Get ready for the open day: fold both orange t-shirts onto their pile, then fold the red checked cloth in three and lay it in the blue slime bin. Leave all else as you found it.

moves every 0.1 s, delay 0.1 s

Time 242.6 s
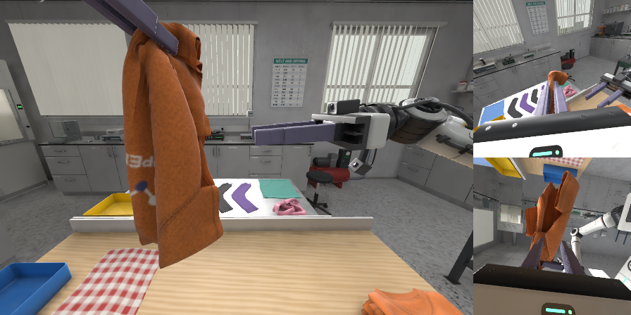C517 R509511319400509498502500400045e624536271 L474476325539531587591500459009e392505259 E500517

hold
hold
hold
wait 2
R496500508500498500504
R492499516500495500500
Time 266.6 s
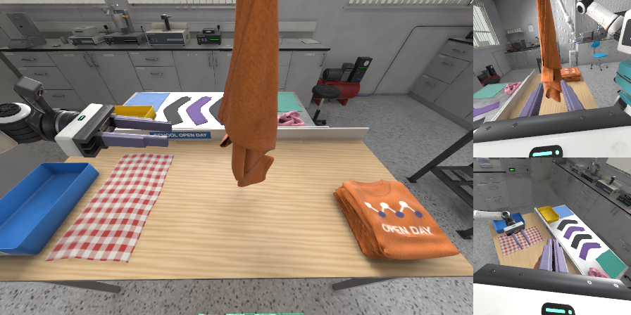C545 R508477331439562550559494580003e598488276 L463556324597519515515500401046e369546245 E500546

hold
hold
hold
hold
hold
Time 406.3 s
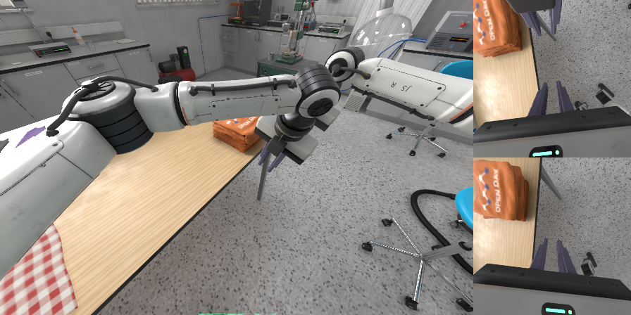C545 R546590356480597516575526440023e609532289 L524590330488596527577526442023e458531300 E500546

B430500499
B430500500
B432500500
B434500500
B437500500
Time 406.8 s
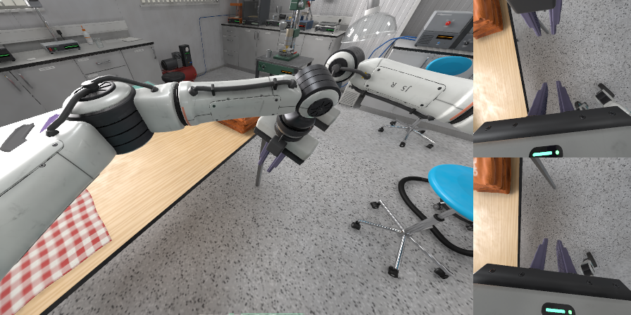C545 R546590356480597516575526440023e609532289 L524590330488596527577526442023e458531300 E500546

B440500500
B445500499
B450500499
B455500500
B460500500
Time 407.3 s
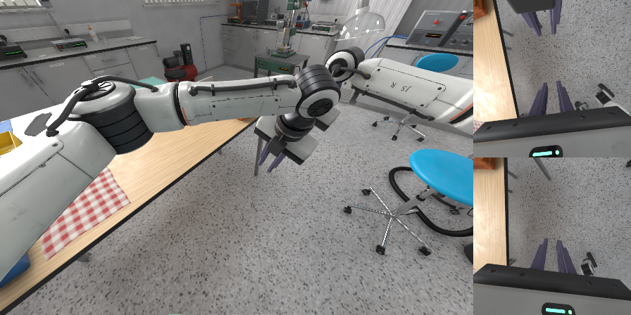C545 R546590356480597516575526440023e609532289 L524590330488596527577526442023e458531300 E500546

B466500500
B473500500
B480500500
B487500500
B494500500
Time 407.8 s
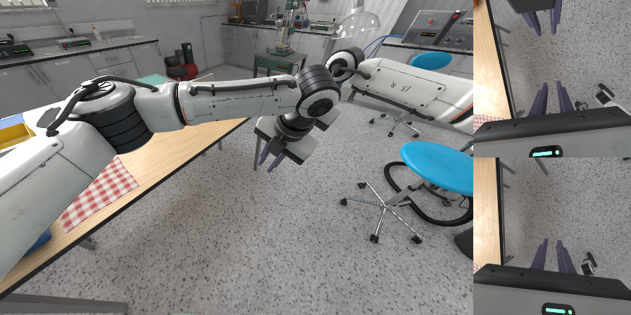C545 R546590356480597516575526440023e609532289 L524590330488596527577526442023e458531300 E500546

B499500503
B502500511
B504500522
R499500500 L499500500 B506500533
B508501542
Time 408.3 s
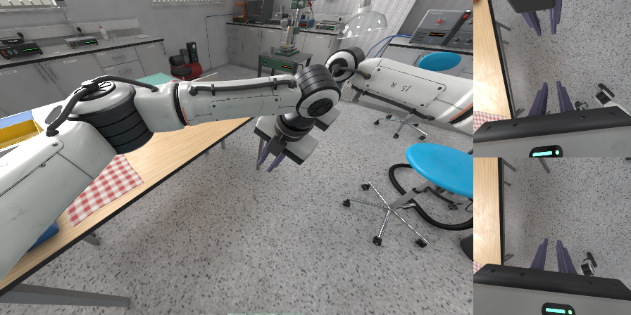C545 R546590356480597516575526440023e609532289 L524590330488596527577526442023e458531300 E500546

R499500501 L499500501 B510501551
B512501558
R498500500 L499500500 B513500565
R499500500 L499500500 B513501570
B514501574
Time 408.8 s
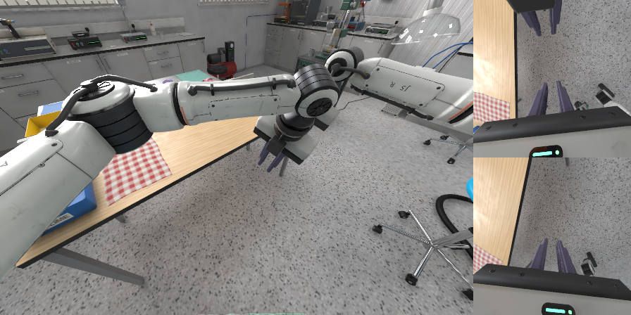C545 R545590356480597516575526440023e608532289 L524590330488596527577526442023e458531300 E500546

B515501576
B515501577
B515501577
L500500499500499500500 B514501575
B514501572
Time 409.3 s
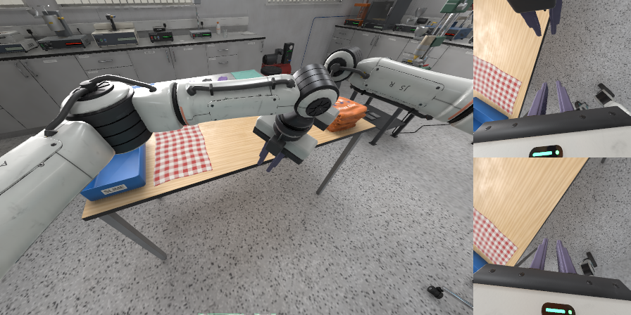C545 R545590356480597516575526440023e608532289 L524590330488596527577526442023e458531300 E500546

R500500500 L500500500500500500500 B513501567
B512501561
B511501554
B509500546
B507500537
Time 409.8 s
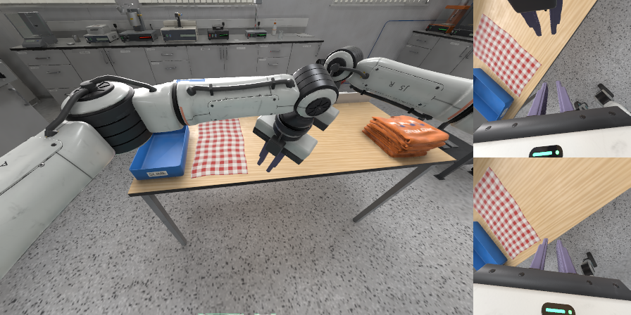C545 R545590356480597516575526440023e608532289 L524590330488596527578525442023e458531300 E500546

R502499499 L501499499 B505500527
B503500516
L502500500 B502500506
R501500500 B506500501
B516500500
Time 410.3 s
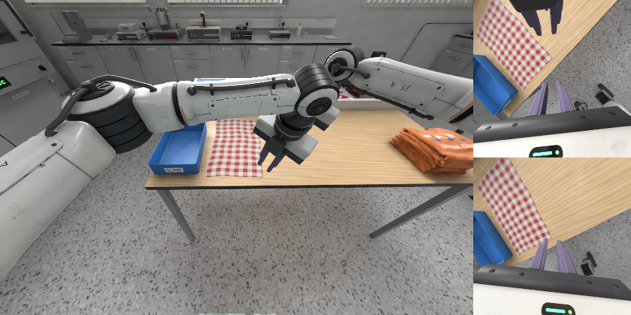C545 R546590356480597516575526440023e609532289 L524590330488596527578525442023e458531300 E500546

L499501501 B528500500
B539500500
B548500500
B555500500
B560500500
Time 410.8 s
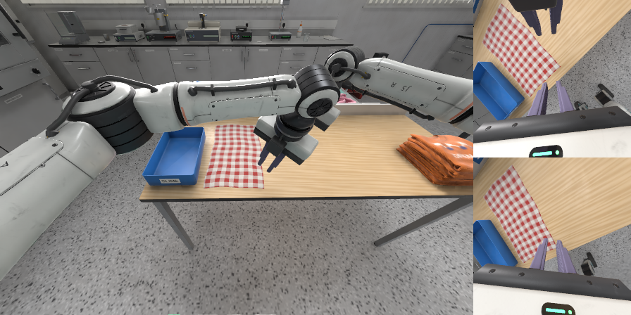C545 R546590356480597516575526440023e609532289 L524590330488596527578526443023e458531300 E500546

B563500500
B564500500
B562500500
R500500499 B559500501
B554500501
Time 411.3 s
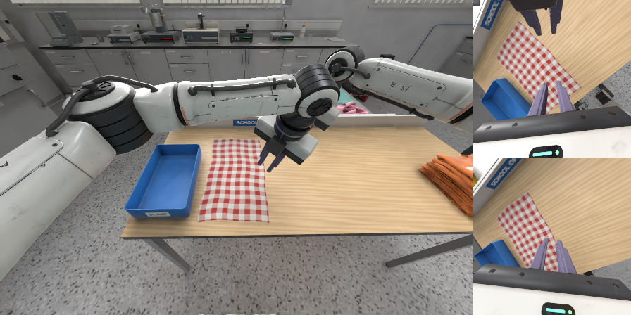C545 R546590356480597516575526440023e609532289 L524590330488596527578526442023e458531299 E500546

B546500500
B537500500
B527500500
B516500500
hold
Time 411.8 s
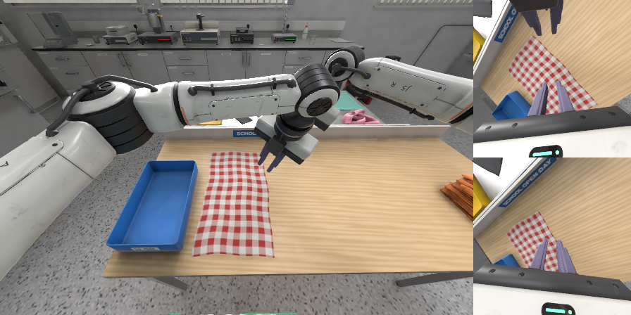C545 R546591356480597516575526440023e609532289 L524590330488596526578525442023e458531299 E500546

hold
R499502488500503499505 L491502491499504500506 B500500500
R497507478498507498500 L482507485497507499500
R496509474498509498500 L477510482497509498500
R496509470498510497500 L476510479496510499500
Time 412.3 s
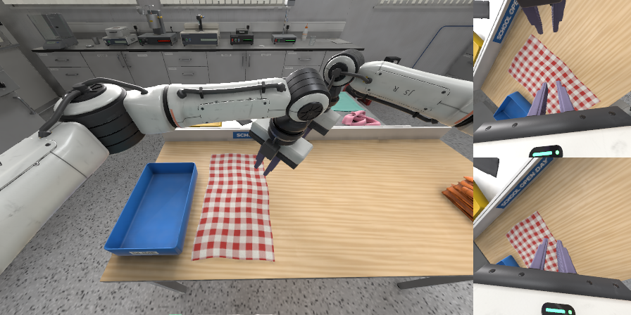C545 R545592351482597516573524435023e610532288 L520592326490596525575524438029e452532301 E500546

R497510466497511497500 L474510477496511499500
R496512465497511497500 L472511476495512499500
R494513464497512497500 L471513475494512499500
R493513462497513497500 L471513474495513499500
R493514461496513497500 L470514473495514499500
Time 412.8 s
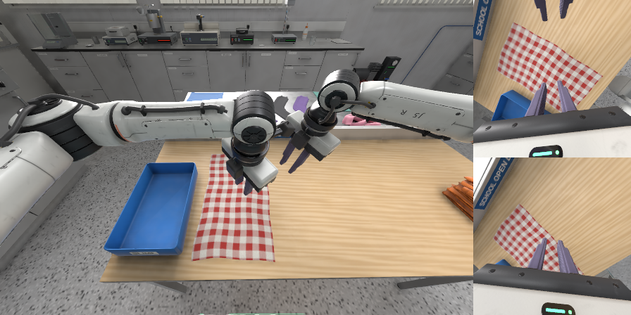C545 R543598333491598515558518421028e614533285 L506598313498598520560517422029e432538300 E500546

R492515461496514497500e495499504 L471515473494514499500e461509490
R491517462497513497500e494501506 L473517475495513499500e467507489
R491517462497513498500 L475517476496513500500
R491518463497512500500 L477518476497512502500
R489519465497511501500 L479519478498511503500
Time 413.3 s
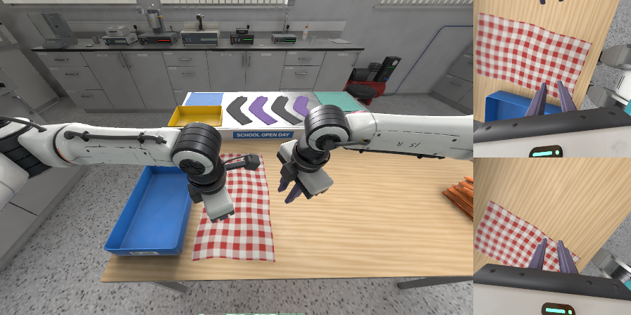C545 R539606311500599511537510408028e612534287 L491606299505599511537509408029e412543294 E500546

R488519467498510501500 L481519480498510503500
R488518468498510501500 L483518481498510502500
R489517471498510501500 L485517482499510502500
R489517473498509501500 L486517484499509502500
R490516475499508501500 L487516485499508502500
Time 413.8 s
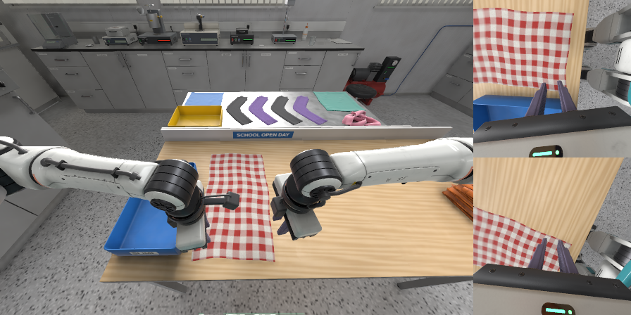C545 R533617293500600508517508402028e608541290 L481617287503600508517507402029e404548289 E500546

R490515477499508501500 L489515486499508502500
R491514479499507501500 L491513488499507502500
R493512483499506500500e489510505 L492512490499506502500
R496506490e493503504 L495507494
hold
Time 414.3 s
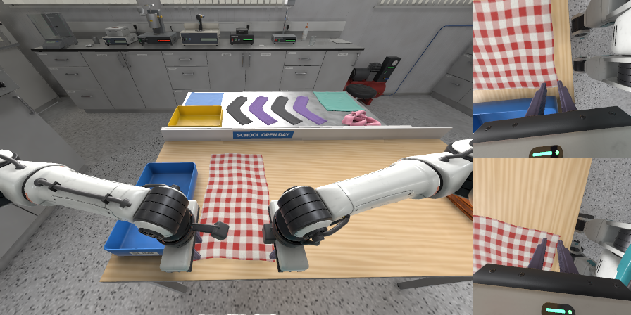C545 R528625281500600506503506400028e601549293 L475625280500600506503506400029e400552286 E500546

hold
hold
hold
R499504500 L499504500499500500500
R499509499499501501500 L498509499
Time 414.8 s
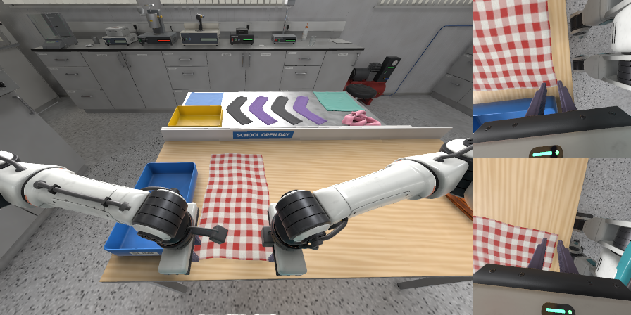C545 R528625280500600506503506400028e600549293 L474625280500600506502506400029e400552286 E500546

R500513498 L498512498499500500500
R501514499499500500500 L498513498499500500500
R500514499 L499514499
R499514500499500500500 L499515499
R500513500 L500513500
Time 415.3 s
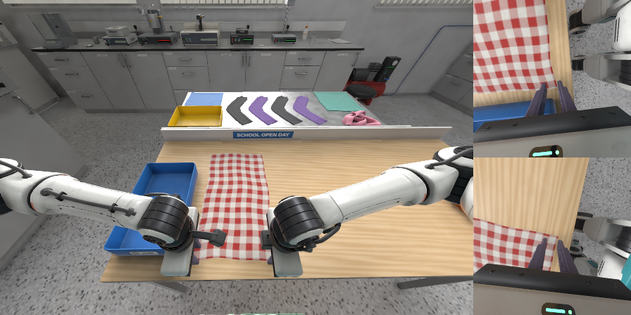C545 R528632280500600504502504400028e600553292 L473632279500600504502504400029e399555285 E500546

R501510500 L500509500
R500505500 L500505500
hold
L500500500
R500500500
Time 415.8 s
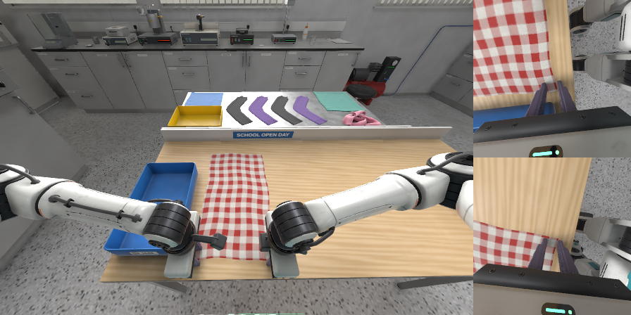C545 R528636280500600503502503400028e600555291 L473636279500600504502504400029e400558284 E500546

hold
R500501500 L500501500
R500503500 L500502500
R500504500 L500503500
R500505500 L500503500
R500504500 L500504500499500500500
hold
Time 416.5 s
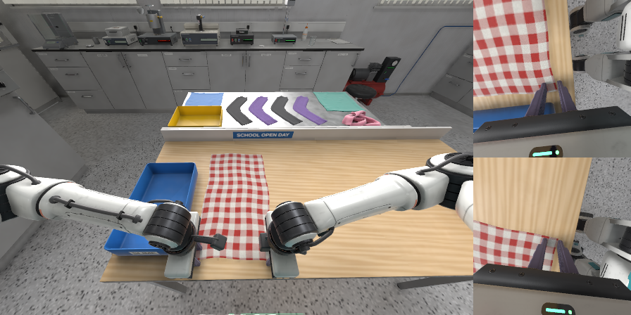C545 R528636280500600503502503400028e600555292 L473636279500600504502504400029e400558284 E500546

L500503500
hold
hold
R500503500500500501496 L500503500500500500496
hold
hold
